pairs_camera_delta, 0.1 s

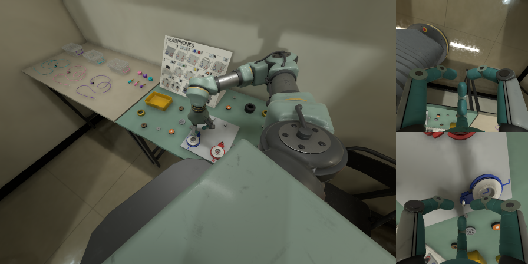R 3 -13 664, 0 57 82, -99 11 -7, 34, tips 0 -25 133, 22 13 132, -21 12 133. L -470 296 261, 0 57 82, -96 23 -16, 22, tips 0 19 133, 17 -10 132, -17 -9 133. Base. Head -41 55. Camera 583, 0 -57 -82

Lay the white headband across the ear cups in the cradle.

R: position x=+16 y=-40 z=-40 rotation rx=+0.0 ry=+1.5 rz=+2.0 grip=+2 thumb thumb_x=+0 thumb_y=-1 thumb_z=+0 index index_x=+1 index_y=+0 index_z=+0 middle middle_x=-1 middle_y=+1 middle_z=+0 | L: position x=+0 y=+0 z=+0 grip=+1 thumb thumb_x=+0 thumb_y=-1 thumb_z=+0 index index_x=+0 index_y=+0 index_z=+0 middle middle_x=+0 middle_y=+0 middle_z=+0 | base forward=+0 left=+0 turn_left=+0.0 | head pan=+0.1 tilt=+0.0
